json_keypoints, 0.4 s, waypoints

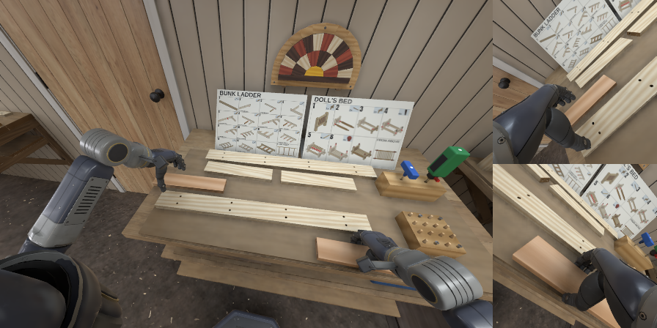R 368 -281 849, 0 0 -100, 100 6 0, 57, tips 16 12 125, 19 84 125, 4 84 125, -13 83 122, -27 79 109. L 463 327 975, 0 0 -100, -99 16 0, 86, tips 15 4 124, 21 -97 125, 4 -98 126, -13 -98 122, -27 -96 106. Base. Head 10 44. Camera 113 15 1419, 71 13 -69, 18 -98 0
{"right": {"points": [368.1, -281.3, 969.4, 330.0, -283.9, 849.4, 406.5, -279.0, 849.5], "thumb": [15.9, 12.0, 124.5], "index": [19.3, 84.1, 125.0], "middle": [3.6, 83.5, 124.9], "ring": [-13.0, 82.6, 121.5], "little": [-27.2, 78.6, 109.3]}, "left": {"points": [463.3, 327.0, 1094.8, 410.7, 335.3, 974.9, 515.6, 318.6, 974.8], "thumb": [14.7, 4.0, 124.1], "index": [20.5, -96.8, 125.4], "middle": [4.2, -97.6, 125.8], "ring": [-12.6, -97.9, 122.1], "little": [-27.4, -96.3, 106.4]}, "base": [0.0, 0.0, 0.000], "head": [0.181, 0.763]}

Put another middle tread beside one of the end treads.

{"right": {"points": [372.9, -271.3, 994.4, 342.2, -273.5, 874.4, 404.1, -269.5, 874.5], "thumb": [21.5, 72.5, 96.2], "index": [19.7, 47.0, 115.1], "middle": [4.8, 62.7, 119.9], "ring": [-12.0, 73.0, 120.5], "little": [-27.1, 78.4, 109.3]}, "left": {"points": [463.2, 327.0, 1094.8, 410.5, 335.4, 974.9, 515.7, 318.6, 974.8], "thumb": [14.5, 4.9, 124.3], "index": [20.6, -96.9, 125.4], "middle": [4.2, -97.4, 125.8], "ring": [-12.6, -97.7, 122.1], "little": [-27.6, -98.1, 106.1]}, "base": [-0.2, 0.0, 0.000]}
